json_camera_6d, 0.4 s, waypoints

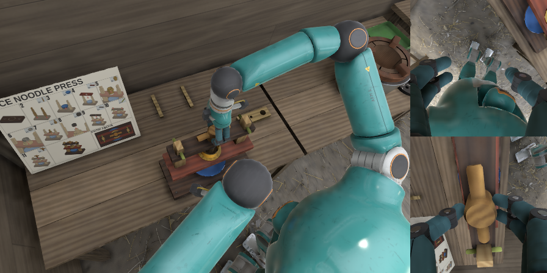R 26 -16 819, -9 45 89, 39 84 -38, 35, tips 0 -26 145, 12 26 146, -12 27 146. L 42 175 609, -9 45 89, 34 -83 45, 71, tips 0 45 146, 12 -43 147, -12 -43 147. Base. Camera 1020, 9 -44 -89
{"right": {"position": [0.026, -0.016, 0.819], "rotation": [0.916, -0.313, 0.252, 0.391, 0.838, -0.380], "gripper": 0.035, "thumb": [0.000, -0.026, 0.145], "index": [0.012, 0.026, 0.146], "middle": [-0.012, 0.027, 0.146]}, "left": {"position": [0.042, 0.175, 0.609], "rotation": [-0.937, -0.341, 0.079, 0.339, -0.825, 0.452], "gripper": 0.071, "thumb": [0.000, 0.045, 0.146], "index": [0.012, -0.043, 0.147], "middle": [-0.012, -0.043, 0.147]}, "base": [0.000, 0.000, 0.000]}

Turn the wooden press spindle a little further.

{"right": {"position": [0.030, -0.029, 0.796], "rotation": [0.917, -0.311, 0.251, 0.389, 0.839, -0.380], "gripper": 0.074, "thumb": [0.000, -0.049, 0.145], "index": [0.012, 0.049, 0.146], "middle": [-0.012, 0.049, 0.146]}, "left": {"position": [0.041, 0.175, 0.609], "rotation": [-0.938, -0.339, 0.075, 0.335, -0.823, 0.459], "gripper": 0.071, "thumb": [0.000, 0.045, 0.146], "index": [0.012, -0.043, 0.147], "middle": [-0.012, -0.043, 0.147]}, "base": [0.000, 0.000, 0.000]}
